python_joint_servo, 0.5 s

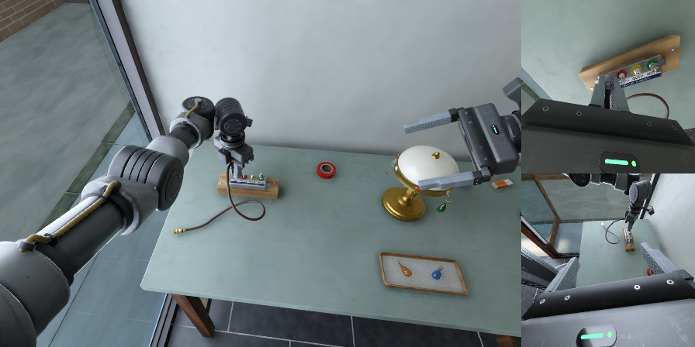R joints 64 59 -47 105 -65 32 -135, 507 -232 360, 5 87 -49, 98 6 19, 110. L joints 60 -2 -9 26 -61 -82 -147, 671 149 76, 0 0 -100, -56 -83 0, 12. Torso joints 818. Camera 128 9 711, 65 8 -76, 12 -99 0
right.servo_j([1.120, 1.022, -0.823, 1.831, -1.134, 0.567, -2.361])
right.gripper.move(0.110)
left.servo_j([1.047, -0.039, -0.164, 0.461, -1.062, -1.433, -2.559])
left.gripper.move(0.012)
torso.move(0.818)

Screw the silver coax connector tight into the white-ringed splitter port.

left.servo_j([1.047, -0.039, -0.163, 0.461, -1.063, -1.431, -2.561])
left.gripper.move(0.006)
